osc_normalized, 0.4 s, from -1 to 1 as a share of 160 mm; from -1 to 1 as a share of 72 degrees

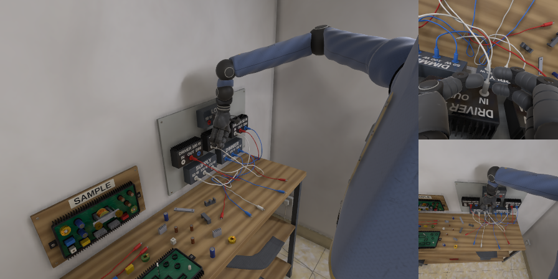R 784 -330 237, 11 2 -99, -17 98 0, 14, tips 0 -19 158, 15 17 160, -15 18 160. Base. Camera 113 538 750, 60 -70 -40, -77 -63 -6

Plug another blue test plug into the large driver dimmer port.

[-0.326, -0.083, 0.057, 0.020, 0.024, 0.452, 0.82, 0.000, 0.000, 0.000, 0.000, 0.000, 0.000, 0.000, 0.000, 0.000, 0.000, 0.000, 0.000]
